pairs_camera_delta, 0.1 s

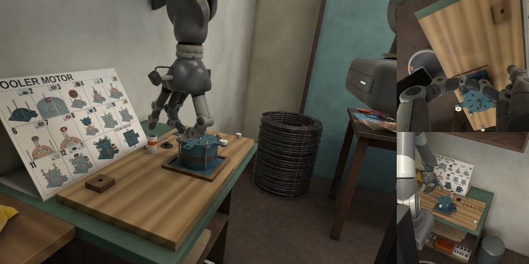R -32 3 624, -7 94 34, -67 -29 69, 11, tips 0 -20 158, 30 101 173, 0 14 160, -30 101 173. Camera 379, 6 -94 -34

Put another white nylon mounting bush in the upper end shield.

position x=+3 y=-10 z=+38 rotation rx=+0.8 ry=-9.6 rz=-4.2 grip=-11 thumb thumb_x=+0 thumb_y=+4 thumb_z=-1 index index_x=+0 index_y=+0 index_z=+0 middle middle_x=+0 middle_y=-5 middle_z=-2 ring ring_x=+0 ring_y=+0 ring_z=+0
